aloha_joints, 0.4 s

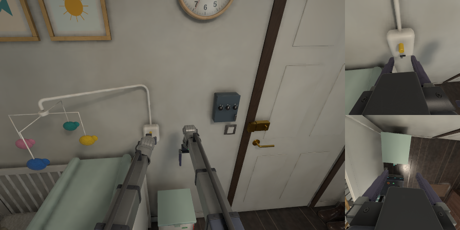R joints -1 149 185 0 -90 1, 794 -172 1035, 0 0 -100, 0 -100 0, 80. L joints -10 106 135 -16 -30 19, 900 49 1160, 87 -1 -49, -1 -100 0, 48. Torso joints 790. Camera 65 -22 1770, 88 -7 -48, -8 -100 -1
[-0.171, 0.106, 0.135, -0.280, -0.521, 0.327, 0.60, -0.011, 0.149, 0.185, -0.006, -1.564, 0.011, 1.00, 0.790]

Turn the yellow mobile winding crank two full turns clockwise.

[-0.160, 0.119, 0.149, -0.265, -0.516, 0.308, 0.37, -0.011, 0.149, 0.185, -0.006, -1.564, 0.010, 1.00, 0.790]
